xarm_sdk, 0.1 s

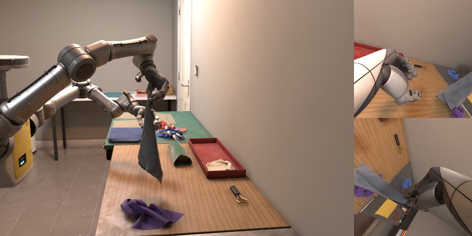R 639 -86 377, -35 -77 -53, 93 -21 -31, 0, tips 18 47 135, 26 54 136, 9 53 136, -11 52 132. L 635 144 223, -1 -88 -47, -100 1 0, 35, tips 14 -25 134, 25 -76 135, 7 -76 135, -11 -76 132. Base. Camera 577 -1319 571, 13 97 -21, 99 -13 1
right.set_servo_cartesian([639.4, -86.4, 377.0, -149.6, 52.0, 102.3])
right.set_gripper_position(0)
right.move_thumb(17.8, 46.6, 134.7)
right.move_index(26.4, 53.6, 135.6)
right.move_middle(8.6, 52.6, 136.0)
right.move_ring(-11.5, 51.5, 131.6)
left.set_servo_cartesian([635.1, 143.6, 222.6, 179.5, -61.8, -90.0])
left.set_gripper_position(284)
left.move_thumb(14.4, -25.1, 134.2)
left.move_index(24.8, -75.6, 135.2)
left.move_middle(6.6, -76.3, 135.4)
left.move_ring(-11.1, -76.3, 131.7)
base.move(0.0, 0.0, 0.0)

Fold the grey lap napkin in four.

right.set_servo_cartesian([639.4, -86.4, 377.0, -149.5, 52.1, 102.3])
right.move_thumb(22.0, 78.8, 118.8)
right.move_index(20.2, 35.1, 126.5)
right.move_middle(5.8, 41.1, 130.0)
right.move_ring(-11.5, 52.0, 131.6)
left.set_servo_cartesian([635.1, 143.6, 222.5, 179.6, -61.8, -90.1])
left.set_gripper_position(287)
left.move_thumb(14.2, -25.3, 134.2)
left.move_index(24.8, -76.5, 135.8)
left.move_middle(6.6, -76.4, 135.4)
left.move_ring(-11.1, -76.4, 131.7)
base.move(0.1, 0.1, 0.0)
